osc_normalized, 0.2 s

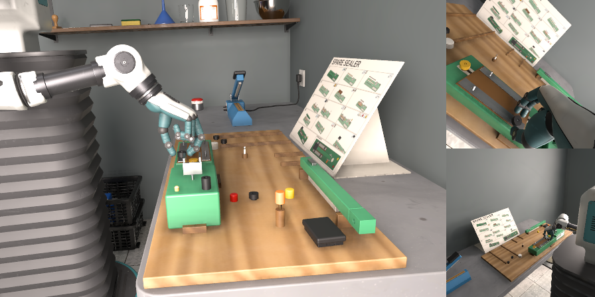R 407 -349 95, 0 -1 -100, 100 -2 0, 24, tips 15 27 124, 24 66 125, 6 66 125, -10 40 64, -22 40 58. Base. Camera 377 -1151 315, 15 95 -27, 99 -17 -5

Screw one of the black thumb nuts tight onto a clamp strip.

[0.000, 0.000, 0.003, 0.001, 0.008, 0.529, 0.51, 0.000, 0.000, 0.000, 0.000, 0.000, 0.000, 0.000, 0.000, 0.000, 0.000, 0.000, 0.006, 0.000, 0.000, 0.000, 0.000, 0.000, 0.000]
